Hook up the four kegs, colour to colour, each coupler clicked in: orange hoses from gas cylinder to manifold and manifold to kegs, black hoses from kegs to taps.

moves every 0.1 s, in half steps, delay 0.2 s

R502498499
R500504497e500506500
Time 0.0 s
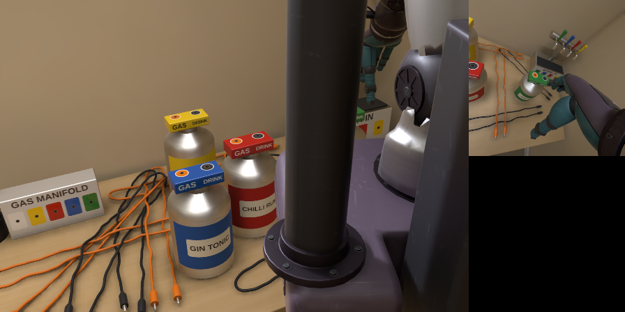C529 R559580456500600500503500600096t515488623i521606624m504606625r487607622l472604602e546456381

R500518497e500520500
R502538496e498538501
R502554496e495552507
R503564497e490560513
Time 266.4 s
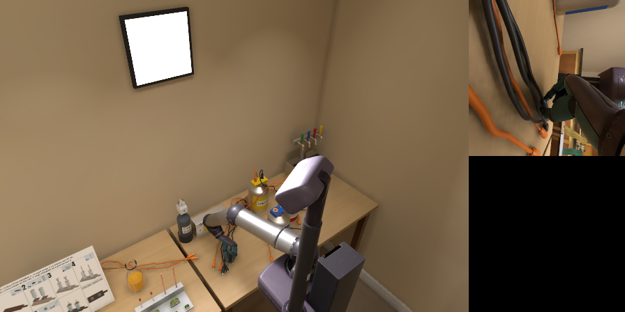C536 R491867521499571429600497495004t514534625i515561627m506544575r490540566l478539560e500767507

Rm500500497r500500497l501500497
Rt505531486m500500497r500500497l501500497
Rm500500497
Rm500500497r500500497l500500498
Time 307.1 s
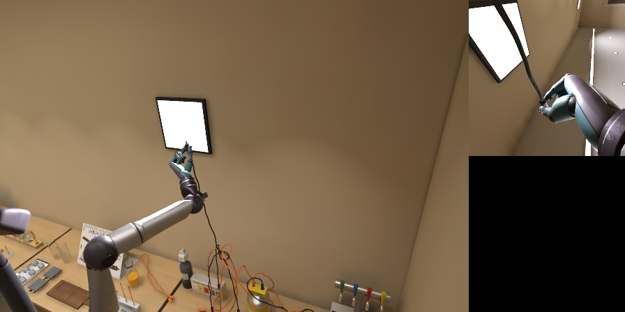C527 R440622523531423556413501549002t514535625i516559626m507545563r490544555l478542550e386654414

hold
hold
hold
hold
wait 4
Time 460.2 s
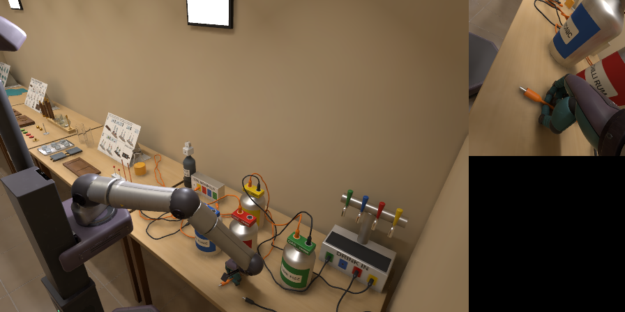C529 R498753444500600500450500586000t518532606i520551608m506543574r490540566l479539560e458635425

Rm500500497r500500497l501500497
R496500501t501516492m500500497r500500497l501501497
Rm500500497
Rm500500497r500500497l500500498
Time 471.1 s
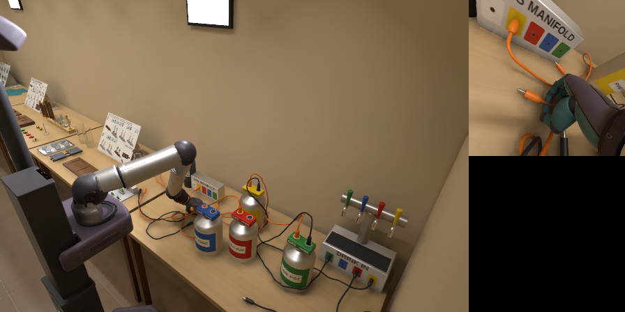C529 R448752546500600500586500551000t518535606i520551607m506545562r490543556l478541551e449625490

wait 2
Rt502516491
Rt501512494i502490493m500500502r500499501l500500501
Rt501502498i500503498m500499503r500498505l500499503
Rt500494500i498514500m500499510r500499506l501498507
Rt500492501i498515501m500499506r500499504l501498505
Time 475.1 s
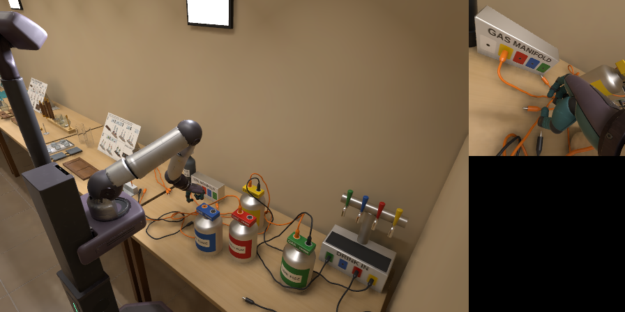C529 R449730547500600500586500551013t517528607i517567608m506544574r490540566l479539560e455604491

hold
hold
hold
hold
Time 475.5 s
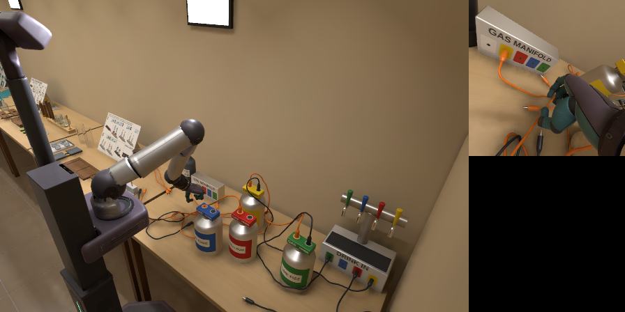C529 R448729546500600500586500551013t517528607i517567608m506544574r490540566l479539560e457604492

hold
hold
Rt500499502i499502504
Rt501491510i498511512
Rt502477517i497526517
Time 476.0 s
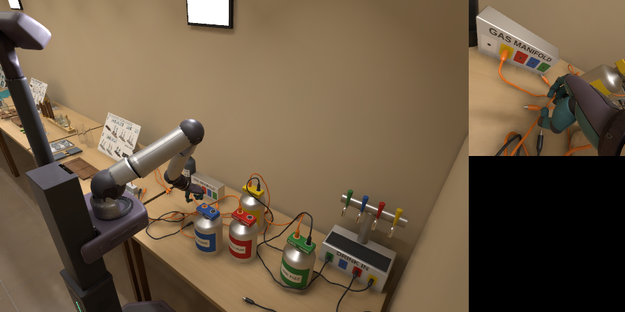C529 R448729546500600500586500551013t517528607i517567608m506544574r490540566l479539560e457604492

Rt501467514i499534511
Rt499470506i500523504
Rt497482500i501513498
Rt497492499i501505499
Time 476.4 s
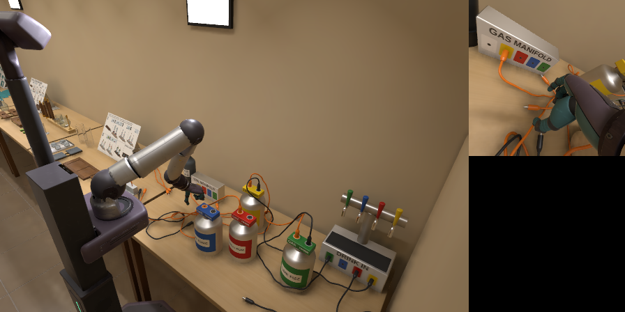C529 R448729546500600500586500551055t519501624i514598625m506544574r490540566l479539560e457604492

hold
Rt499499500i500501500
hold
Rt500504501i500497501
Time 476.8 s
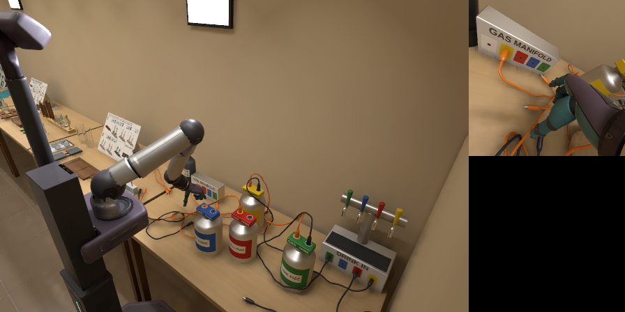C529 R448729546500600500586500551072t515488623i515606624m506544574r490540566l479539560e457604492

R509490504503496493500t500511501i500486502
R526480515505492487500i500483502
R549464531509484474500t500513500i500486500
R568450543511478463500t500512500i500490500
R581438555513472454500t500513500i500489500e488482502
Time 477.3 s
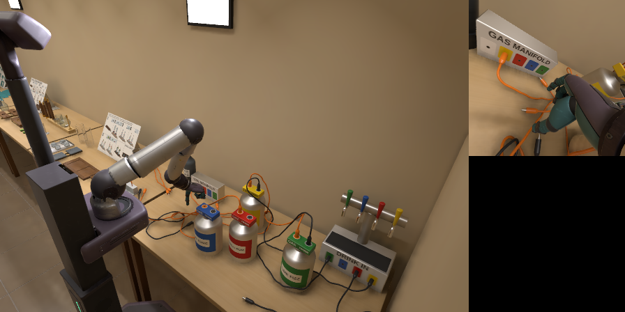C529 R450728548505600502585495553054t516498624i515591626m506544574r490540566l479539560e456604492

R582428563514468448500t500514500i500488500e492486500
R579424567515464446500t500512500i500489500
R574420571515462444500t500510500i500488500
R564416571515460444500t500509500i500489500
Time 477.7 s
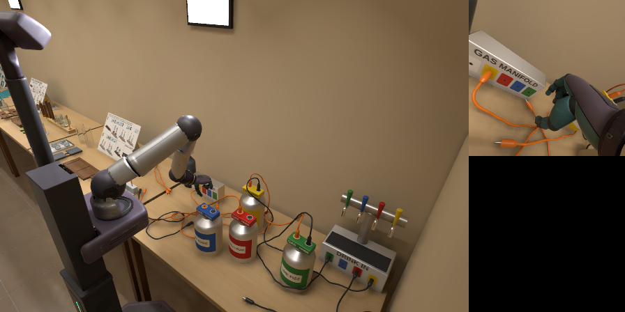C529 R464718557528595511571472564032t516514624i515577626m506544574r490540566l479539560e455601493

R556414572515458442500t500509500i500494500
R543414571515458442500t500500499i500497499
R535414570515456442500t500508498i501488497m500500498r500500499l500500499
R520416569515454442500t500501500i500499500m500499500r500499500l500499500
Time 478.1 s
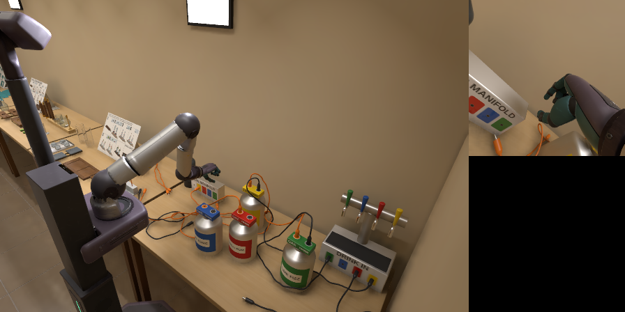C529 R476704570552581527543448574015t516525624i515567626m506544574r490540566l479539560e453598493

R509418565515452442500t500511498i501490498m500500499r500500499l500500499e499502504
R496424562513450444500t499497501i499505501e501504504
R485430558511448445500t500503500i500498500m500501500r500501500l500501500
R474440552509446445500t500497501i499506501m500500501r500500501l500500501
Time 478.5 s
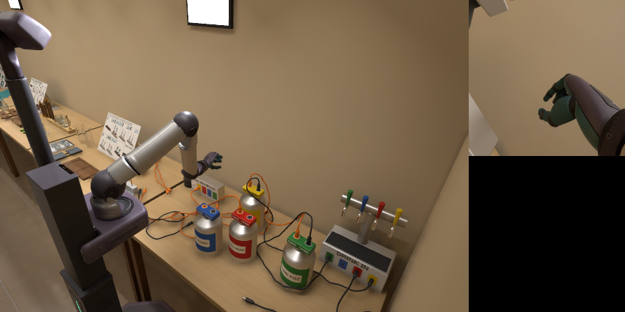C529 R480688583566556550498434575005t515531623i516559624m506544573r490540565l479539559e452598495

R463448548507444445500
R455460540505442446500
R448470533504440448500
R441482522502438451500
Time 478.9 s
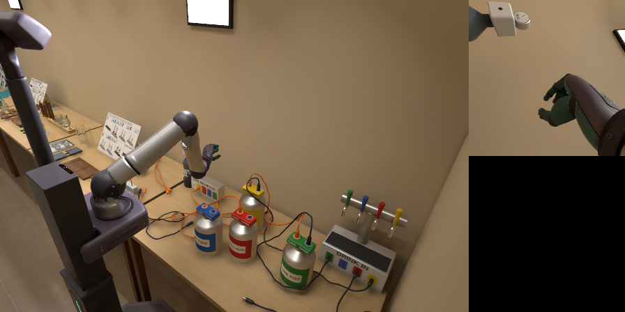C529 R475678593561533572457439566010t515529624i515564625m506544574r490540566l478539560e450597497

R438494515500438451500
R435508503496436452500
R433520493493436455500
R435534481489434457500
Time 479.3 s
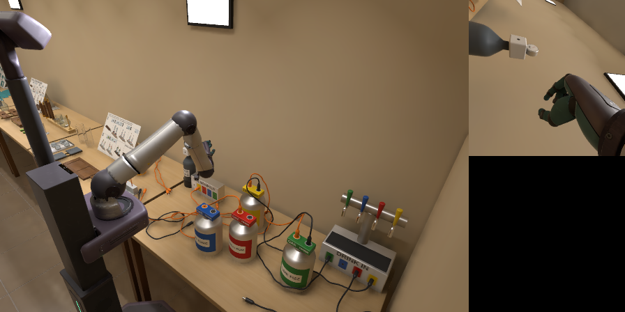C529 R464676597541519589422456545011t515528624i515564625m506544574r490540566l478539560e449598500

R439544472488434460500
R445556460484434460500
R451564451482436461500
R461570441478436464500
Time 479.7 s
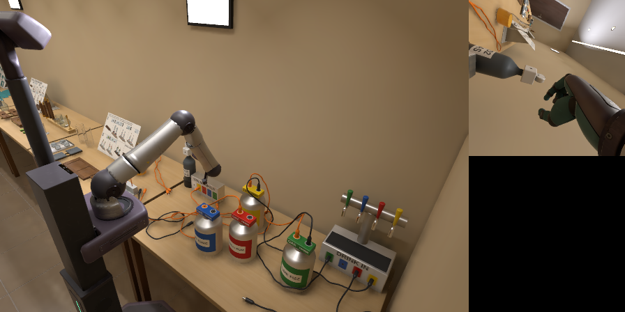C529 R454681595514518597405476518011t515528624i515564625m506544574r490540566l478539560e447599503

R467574431475436466500
R478578423471438469500
R487582417469440470500
R498584411468442472500
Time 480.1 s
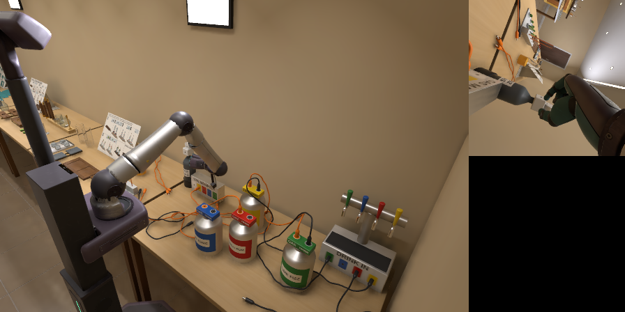C529 R446693585484529594401497485011t515528624i515564625m506544574r490540566l478539560e445603508

R507584407466442472500
R515584403462444475500
R523584401460446476500
R529590402461450477500
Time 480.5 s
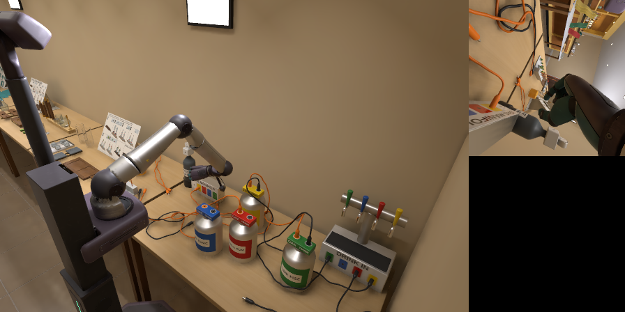C529 R446709569460552575414506450011t515528624i515564625m506544574r490540566l478539560e442610515

R533594403461452477500
R532598416464458483500
R527596431471466486500
R517588452480476490500
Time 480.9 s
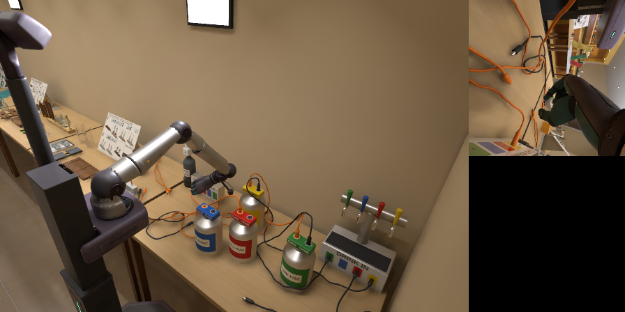C529 R450725552450571549431502427011t515528624i515564625m506544574r490540566l478539560e440620521

R506574470489486494500
R501552484493494497500
hold
hold
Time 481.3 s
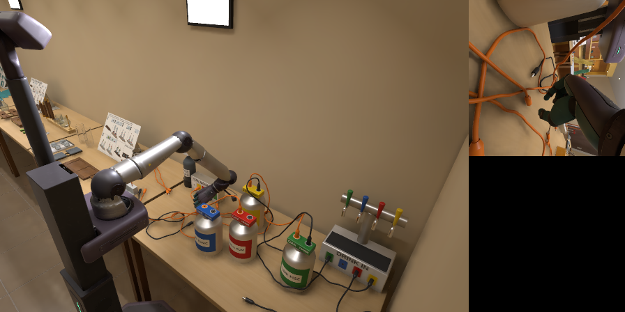C529 R452737546448577537440498420011t515528624i515564625m506544574r490540566l478539560e440630523

R500502498
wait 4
R502500498
hold
hold
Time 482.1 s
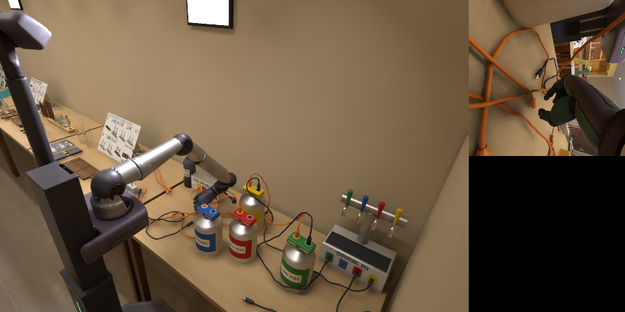C529 R452740545448578536440497420011t515528624i515564625m506544574r490540566l478539560e440634523

hold
R496504501497502495500
R490508502494504489500
R486516503491504486500
R486520503489504484500e482494512
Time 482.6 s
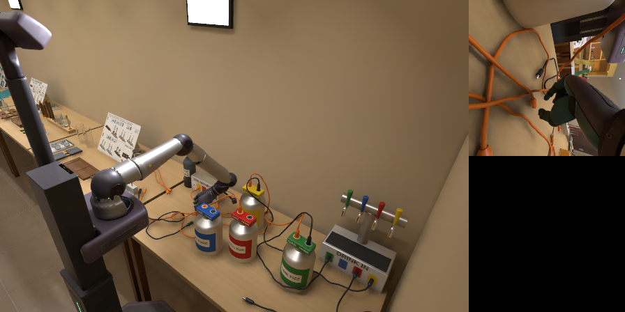C529 R452740545449578536439497420011t515528624i515564625m506544574r490540566l478539560e440634523

R488524502491504487500e489504508
R492524502e493512506
R496524499497502496500
R498520498
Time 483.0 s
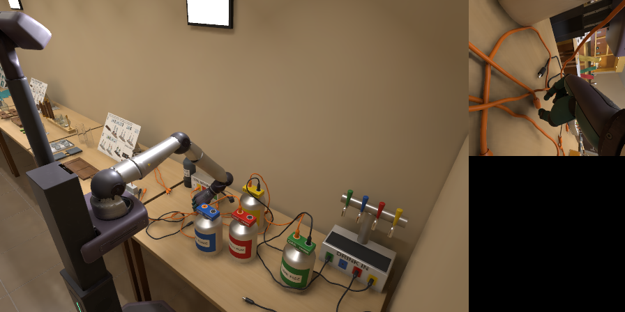C529 R451743546456584533438498422011t515528624i515564625m506544574r490540566l478539560e438633525

R500516498
R500512498
hold
hold
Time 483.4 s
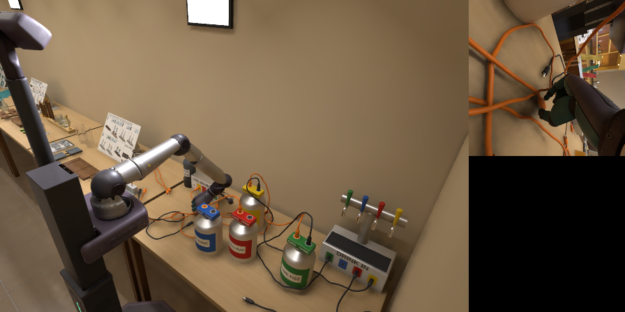C529 R450747546457585532437497423011t515528624i515564625m506544574r490540566l478539560e437635526

hold
hold
Rt500504500i500497500
hold
Rt500504500i500497500
